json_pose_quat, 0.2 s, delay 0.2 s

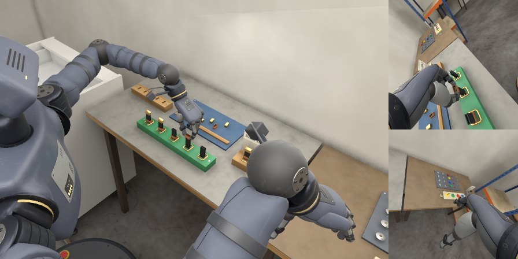R 579 -320 333, 0 0 -100, 100 0 0, 96, tips 15 -12 123, 21 106 124, 4 106 125, -13 107 122, -28 104 102. L 488 212 94, 0 0 -100, -60 80 0, 9, tips 15 -30 124, 15 -64 125, 7 -45 63, -10 -42 56, -22 -42 51. Base. Camera 313 -547 802, 19 73 -66, 97 -22 3
{"right": {"position": [0.579, -0.320, 0.333], "rotation": [0.000, -0.707, -0.707, 0.000], "gripper": 0.096, "thumb": [0.015, -0.012, 0.123], "index": [0.021, 0.106, 0.124], "middle": [0.004, 0.106, 0.125], "ring": [-0.013, 0.107, 0.122], "little": [-0.028, 0.104, 0.102]}, "left": {"position": [0.488, 0.212, 0.094], "rotation": [0.000, 0.316, -0.949, 0.000], "gripper": 0.009, "thumb": [0.015, -0.030, 0.124], "index": [0.015, -0.064, 0.125], "middle": [0.007, -0.045, 0.063], "ring": [-0.010, -0.042, 0.056], "little": [-0.022, -0.042, 0.051]}, "base": [0.000, 0.000, 0.000]}

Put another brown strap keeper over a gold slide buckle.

{"right": {"position": [0.579, -0.321, 0.333]}, "left": {"position": [0.488, 0.212, 0.078], "rotation": [0.001, 0.312, -0.950, 0.000], "gripper": 0.000, "thumb": [0.016, -0.040, 0.121], "index": [0.017, -0.055, 0.123], "little": [-0.021, -0.042, 0.051]}}
